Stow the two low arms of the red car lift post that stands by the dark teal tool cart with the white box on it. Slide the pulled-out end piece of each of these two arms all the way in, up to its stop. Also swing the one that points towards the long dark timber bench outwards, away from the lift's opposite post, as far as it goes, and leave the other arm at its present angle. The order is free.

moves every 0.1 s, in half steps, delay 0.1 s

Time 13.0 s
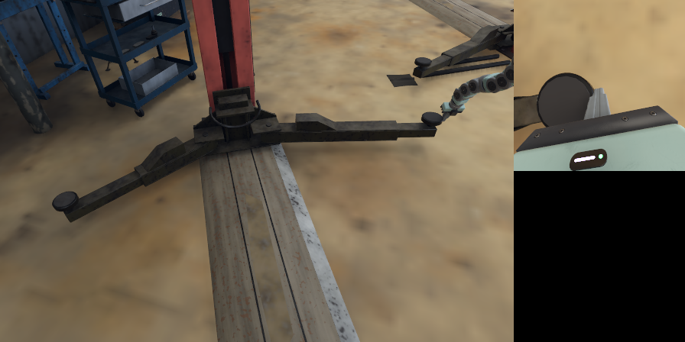C543 R766811684500592540600501496000e772709612

R391500502500498514500
R393498502500498512500
R395498501500496512500
R405498500500496512500
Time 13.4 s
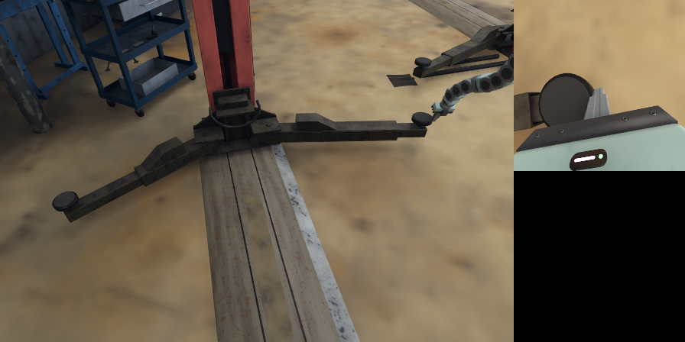C543 R752811685496592540600506497000e764709613

R413498499500496512500
R423498498
R427498497499498510500
R417498499498496512500
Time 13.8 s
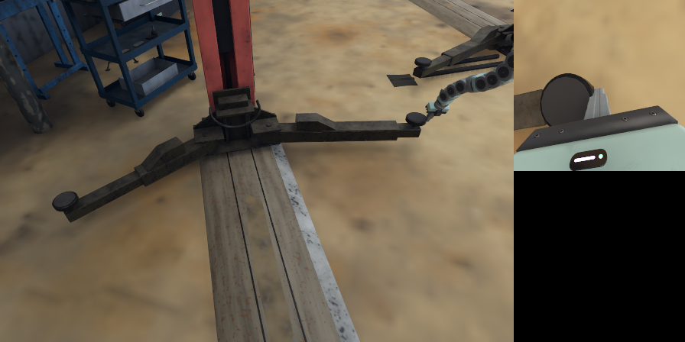C543 R744811686494591540600508497000e759709614

R469498498500500502510
R463498497500500502505
hold
hold
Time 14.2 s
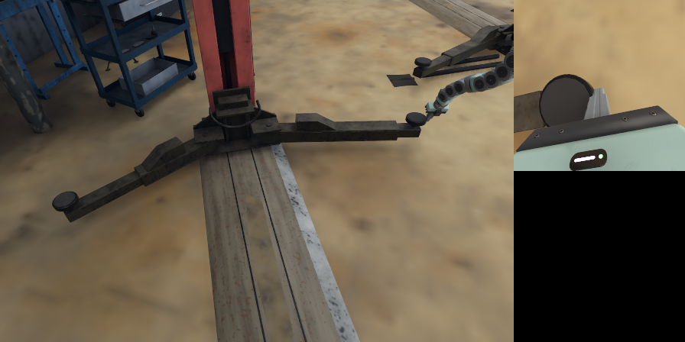C543 R744811686496591540600506496000e758709615

hold
R457500497
R460498499
R462498499
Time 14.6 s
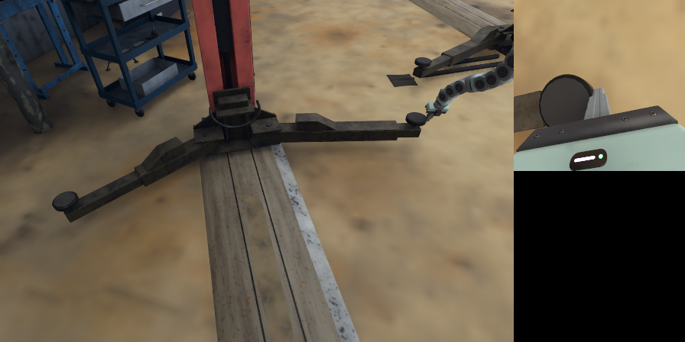C543 R744811686496591540600506496000e758709615

R464498499
R466498498
hold
R470498500
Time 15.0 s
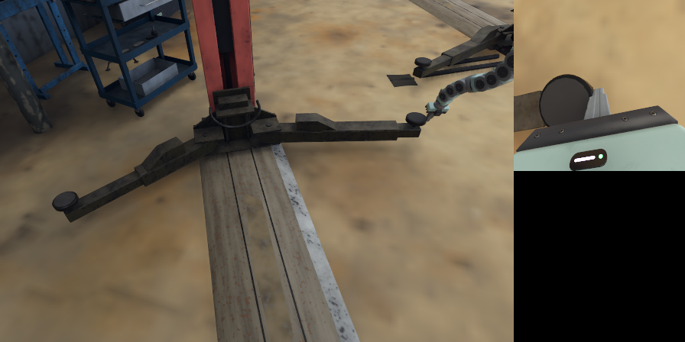C543 R744811686495591540600507496000e759709615

hold
R472498500
R474498499
R476494499
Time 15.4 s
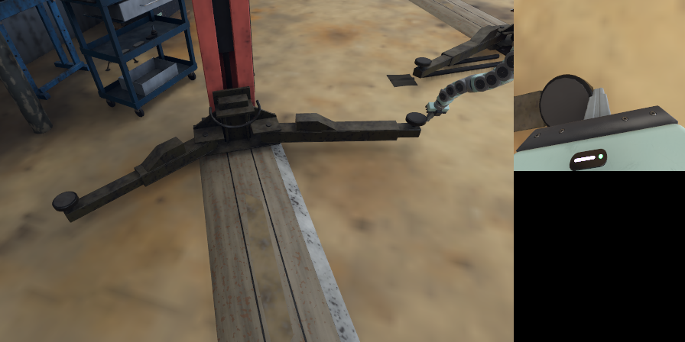C543 R744811686495591540600507496000e759709615

R484476500497504508500
R492452501497510510500
R491426505498514512500
R487414512496518515500
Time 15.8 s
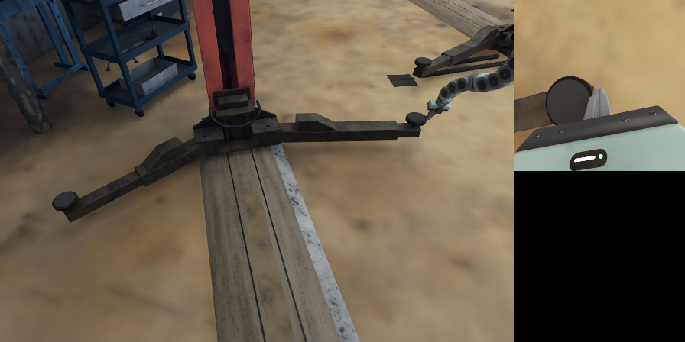C543 R745805685494592539599510491000e761709612

R478416517496520517500
R478432515494522515500
R474442517494522513500
R472452518493520511500
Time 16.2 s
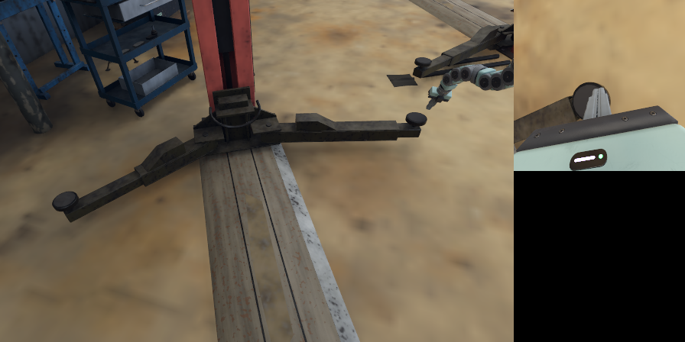C543 R741790688490593536595520476000e762705609

R482470514497512506500
hold
hold
hold
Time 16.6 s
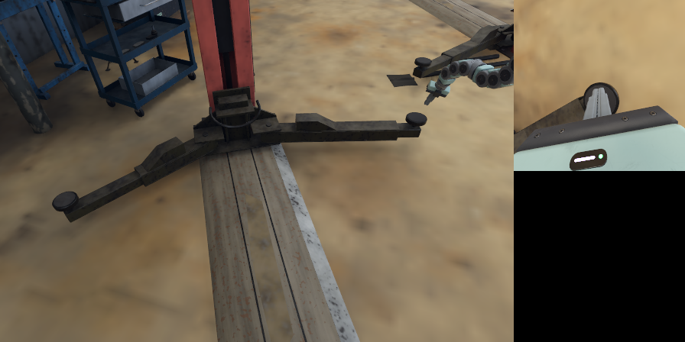C543 R738784690489593535592523468000e759703612

hold
hold
R500500502
hold
hold
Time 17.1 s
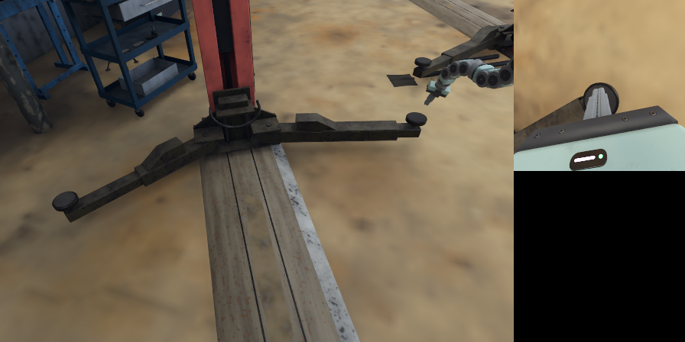C543 R738784690489593535592523468000e759703612

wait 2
B500501500
B501507504
B502515509
B502522515
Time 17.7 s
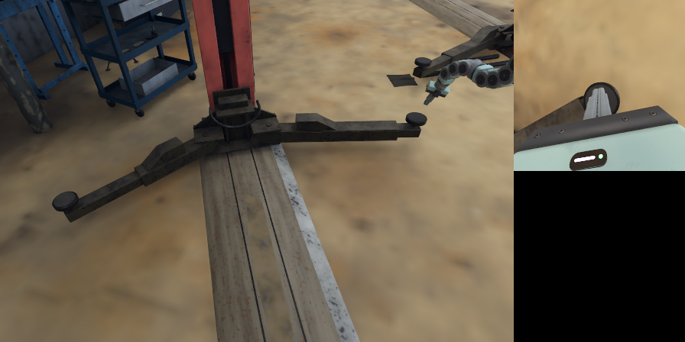C543 R736784690489593535592523469000e757703612

B502530519
R498500498 B503537524
B504543528
B504548531
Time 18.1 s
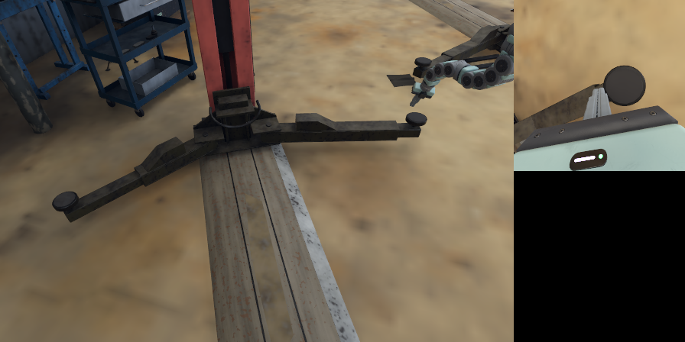C543 R712784688486593534594523475000e741703611

B504554534
B504559538
B504562541
B505565542
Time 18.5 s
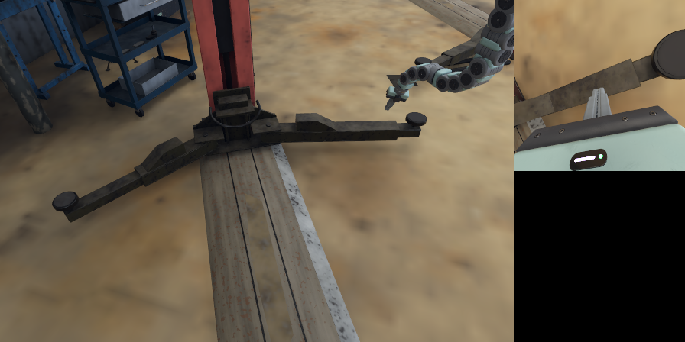C543 R671784680483593532596523486000e711703608

B505567543
B504568544
B504569545
B505569545
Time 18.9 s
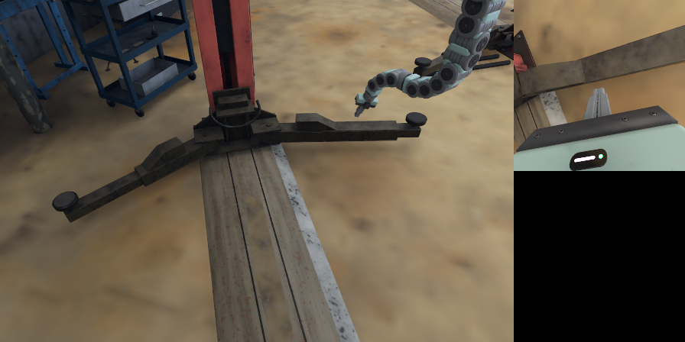C543 R624784665479593530597523499000e673703599

B505568544
B504566542
B504562540
B504559538
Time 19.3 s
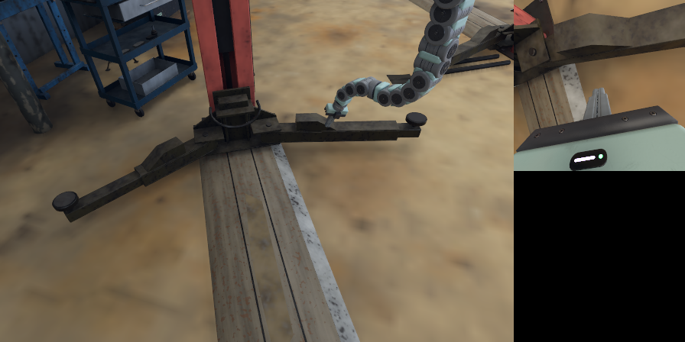C543 R579784643475593527597523512000e637703584

B504555536
B504549533
B504543529
B503538524
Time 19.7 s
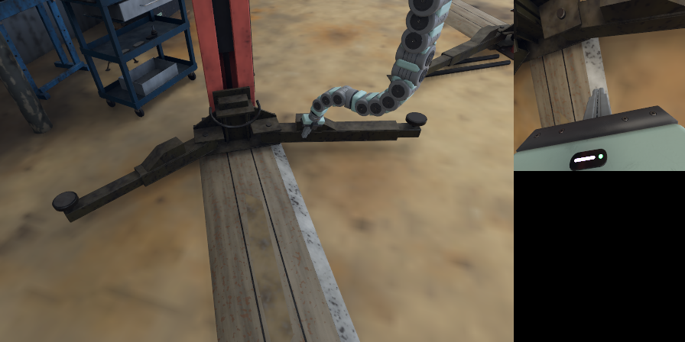C543 R546784622472593524595523523000e609703569

B502531520
B502524515
B502516510
B501509506
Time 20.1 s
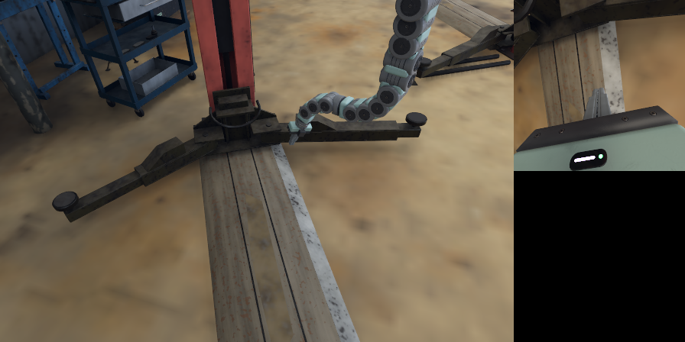C543 R529784609471593522593523528000e593703558

B501503502
B503502501
B506505501
B509508503
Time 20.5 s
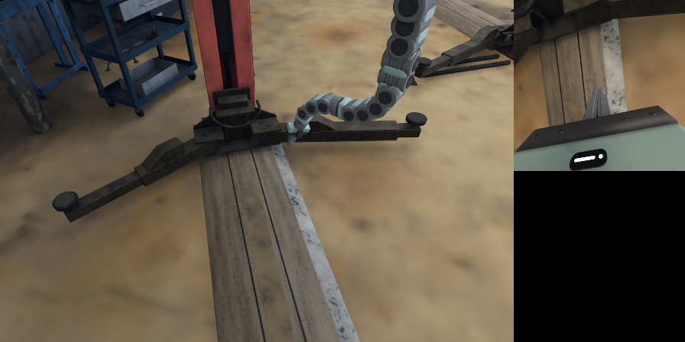C543 R528785608471593522593523529000e590703557

B512512504
B515515505
B518518506
B520520507
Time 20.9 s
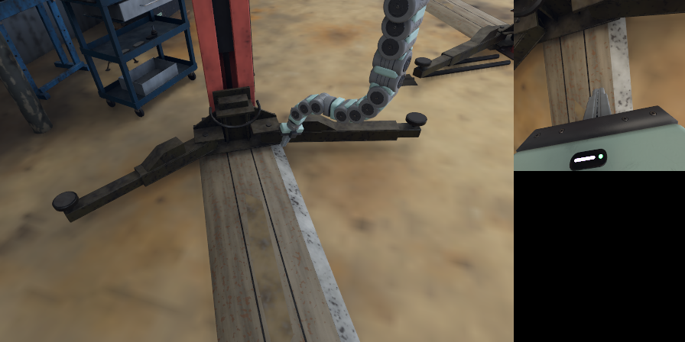C543 R518784607470593521593523530000e583703557

B523523507
B526526508
B529528509
B531530510
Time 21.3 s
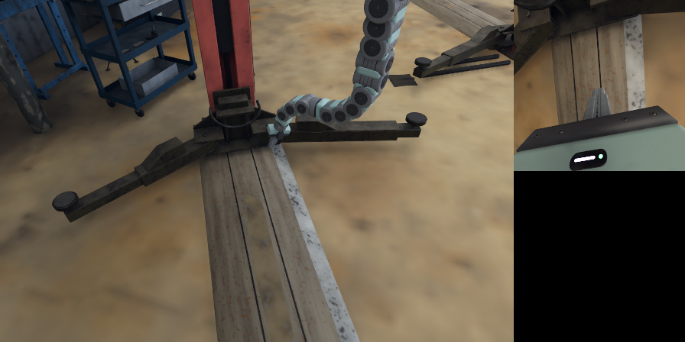C543 R500784606470593521592523532000e568703557

B534533511
B536535512
B538537512
B540540512
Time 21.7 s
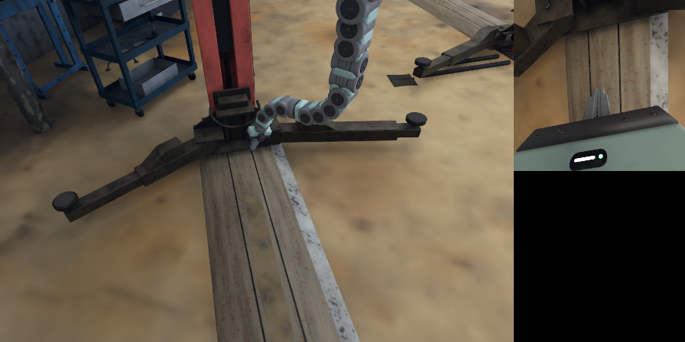C543 R475784603469593520591523535000e545703557

B542542513
B543543514
B545544515
B547546515
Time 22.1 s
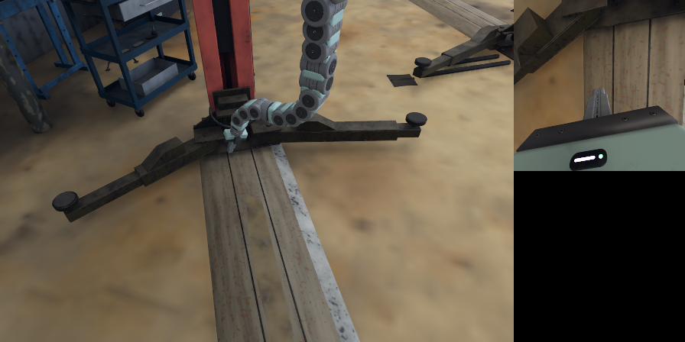C543 R445784599468593518589523539000e517703556

B548548516
B549549516
B550549516
B550550516
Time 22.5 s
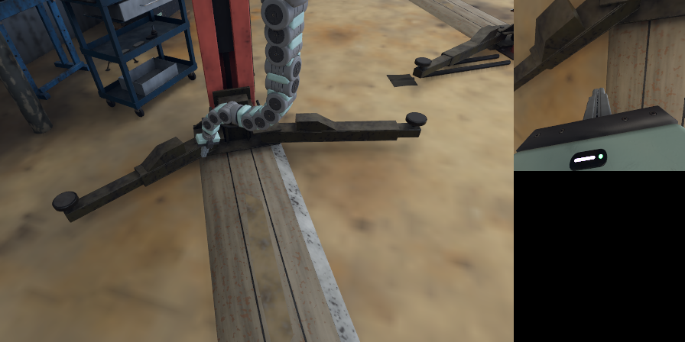C543 R410784592467593517587523544000e485703552

B551551516
B552552517
B552552517
B552551517
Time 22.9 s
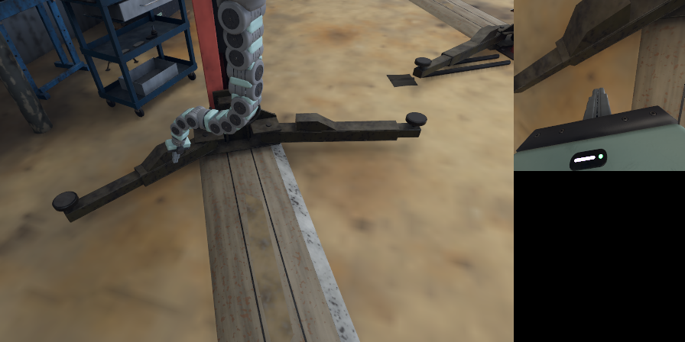C543 R374784583466593515585523548000e451703547

B552551517
B551551517
B551551516
B551550516
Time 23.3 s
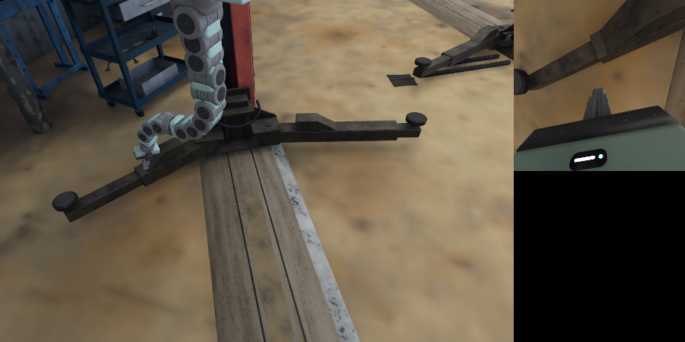C543 R338784572466593513582523552000e417703540

B550550516
B549549516
B547547515
B546545515
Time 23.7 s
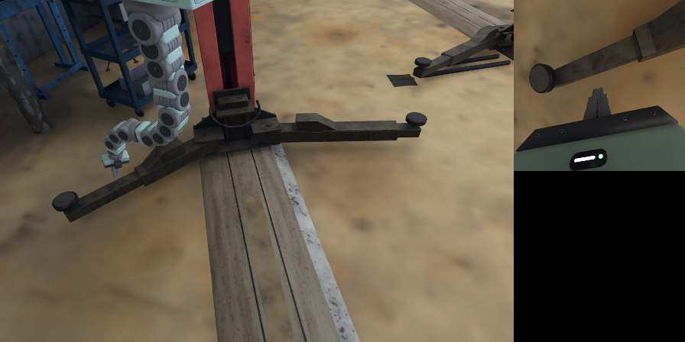C543 R304784559465593511579523556000e384703532

B545544514
B544543514
B541541514
B539539513
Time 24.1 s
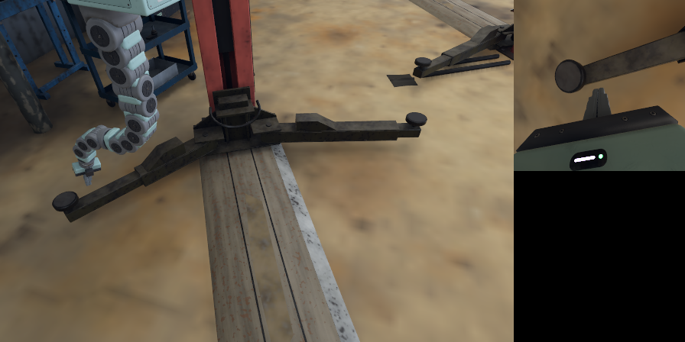C543 R274784547465593510577523560000e355703523

B538537512
B536535511
B533533510
B530530510
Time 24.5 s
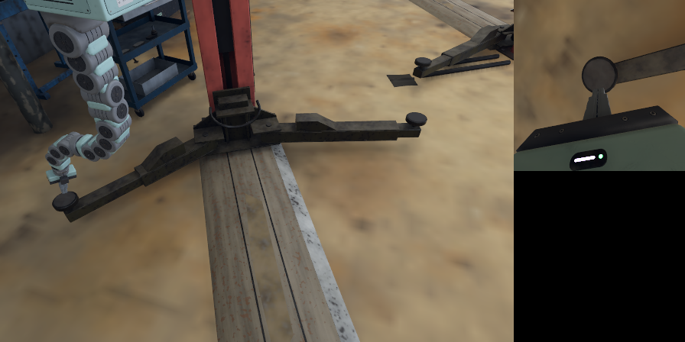C543 R250784536464593509574523563000e331703515

B528527509
B519524508
B505520507
B497517507
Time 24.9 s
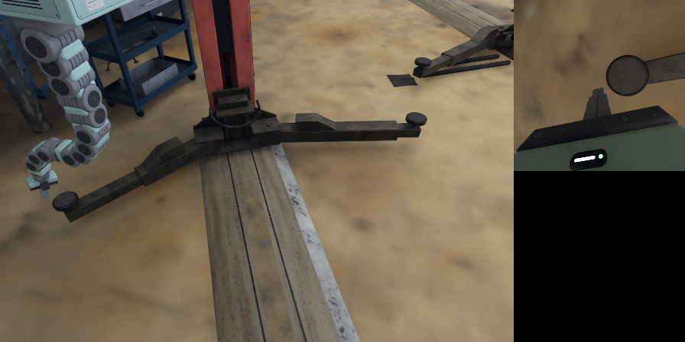C543 R233784527464593508573523565000e314703507

B497514506
B498512504
B499510503
B500507503
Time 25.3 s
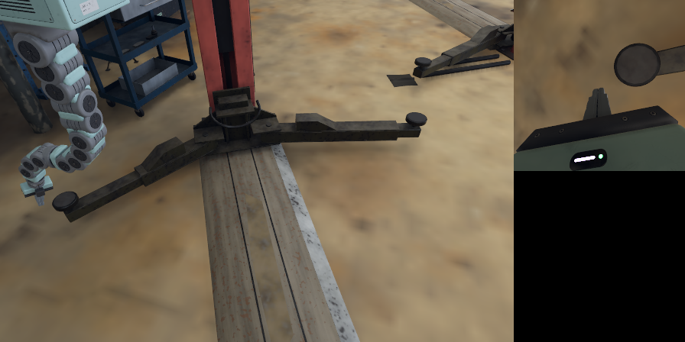C543 R232784518464593507572523566000e312703500

B500504502
hold
hold
hold
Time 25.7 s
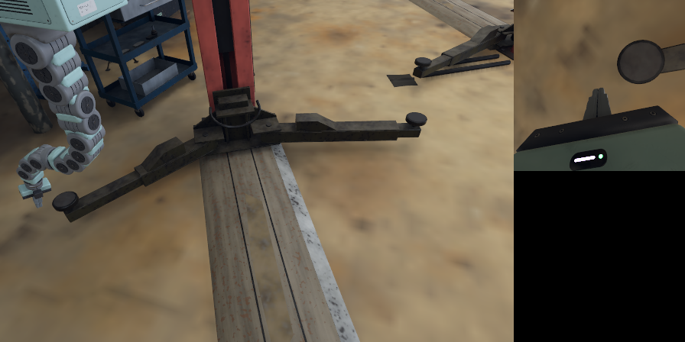C543 R232784516464593507571523566000e311703497

hold
hold
R490516513
R480532529502500502500
R469542540504502503500
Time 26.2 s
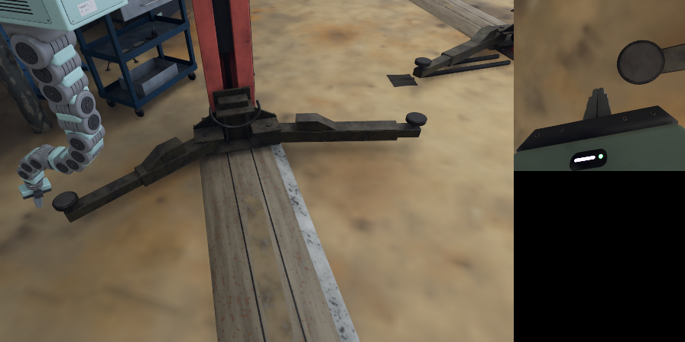C543 R232786517464593507571523566000e310703498

R469548540504502503500
R472550536505502505500
R478550533505502505500
R489548526505502505500
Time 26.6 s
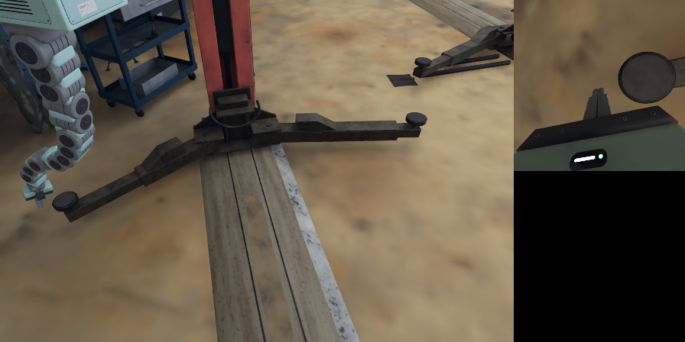C543 R225796525462592510572523566000e301704503

R497546521504502503500
R502544516504500503500
R506538513
R516528514502502500500
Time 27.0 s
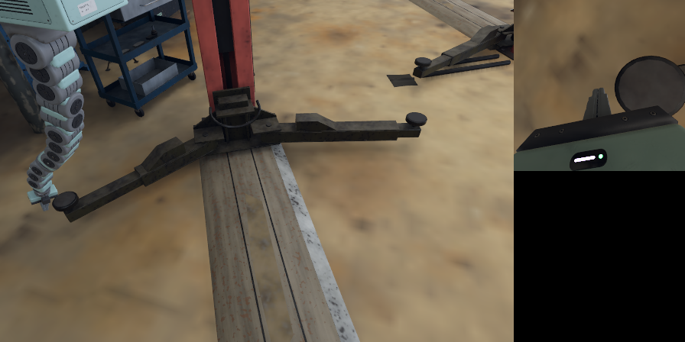C543 R223806530459590513571523566000e293703507

R520518516502502500500
R524512517502500498500
R527506519502500498500
R529502522504502498500
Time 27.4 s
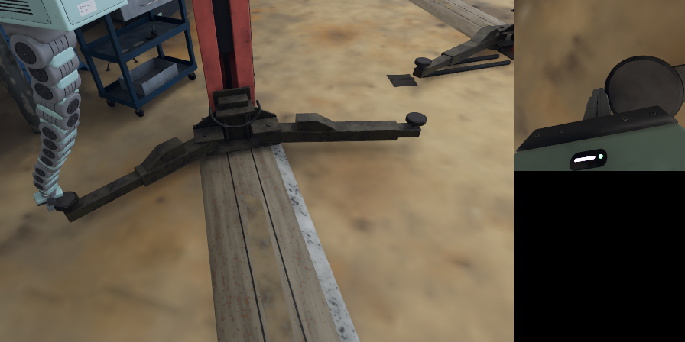C543 R226811533459590515572522566000e292703509

R543502533503502496500
R555502547505500493500
R564502560
R573500567507502495500
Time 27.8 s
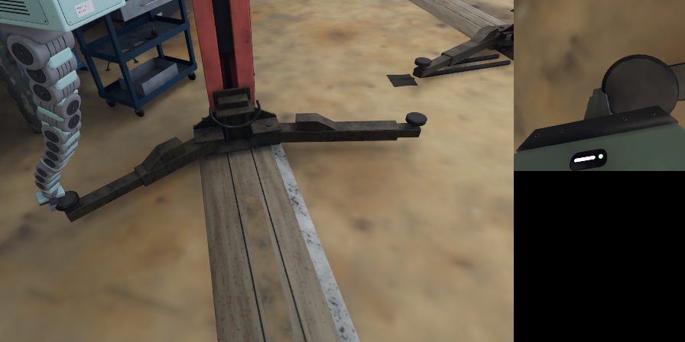C543 R229811534460590516572520566000e297705510

R578502573507504495500
R578502575507504493500
R578502575509504493500
R580500574509504493500
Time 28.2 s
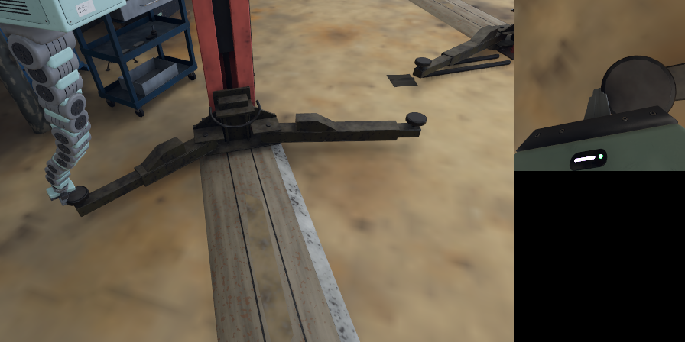C543 R240811544463591519573516566000e306707512

R580500574507504493500
R580500574507504493500
R580500574509504493500
R580500574509502493500
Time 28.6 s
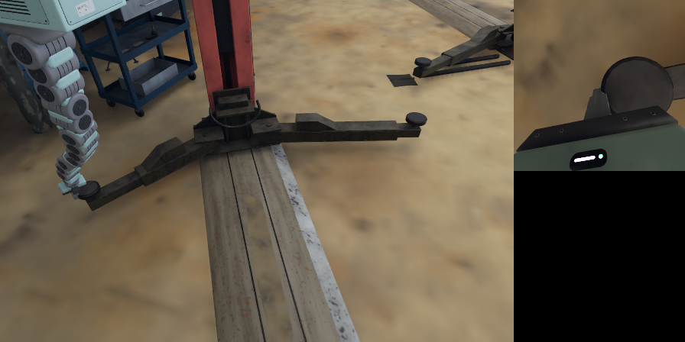C543 R252811553466591523574511566000e315708515

R582500576507502491500
R582500576509504491500
R580500576509504491500
R578500575507502493500
